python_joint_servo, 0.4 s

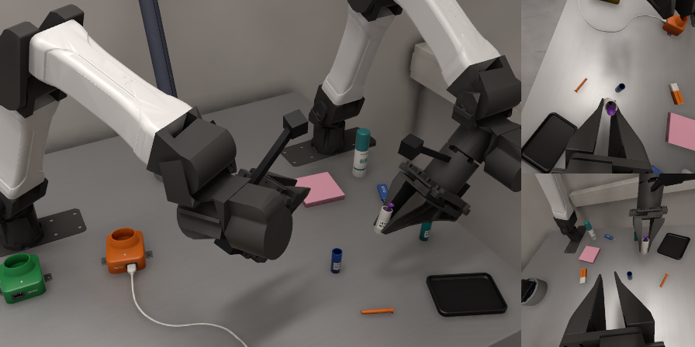R joints 30 28 83 60 34 107, 348 56 1022, -34 76 -56, 93 35 -9, 21. L joints -3 19 103 62 51 86, 399 174 950, -2 -63 -78, -100 0 2, 15. Camera 882 -270 1495, -72 37 -58, 45 89 -1
right.servo_j([0.524, 0.489, 1.455, 1.042, 0.602, 1.864])
right.gripper.move(0.021)
left.servo_j([-0.045, 0.329, 1.790, 1.079, 0.889, 1.508])
left.gripper.move(0.015)

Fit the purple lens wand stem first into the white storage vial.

left.servo_j([-0.111, 0.604, 1.435, 1.191, 1.017, 1.431])
left.gripper.move(0.013)
